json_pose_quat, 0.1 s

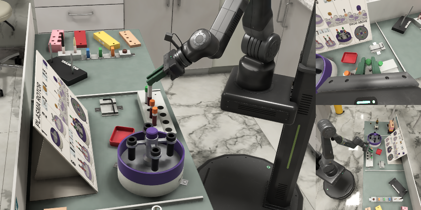R 378 407 167, 72 25 -65, 32 -95 0, 16. Base. Camera -34 1623 932, 25 -79 -56, -95 -32 4
{"arm": {"position": [0.378, 0.407, 0.167], "rotation": [0.069, -0.897, -0.148, -0.412], "gripper": 0.016}, "base": [0.000, 0.000, 0.000]}

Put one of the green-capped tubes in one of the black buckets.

{"arm": {"position": [0.375, 0.420, 0.213], "rotation": [0.070, -0.896, -0.152, -0.411], "gripper": 0.013}}
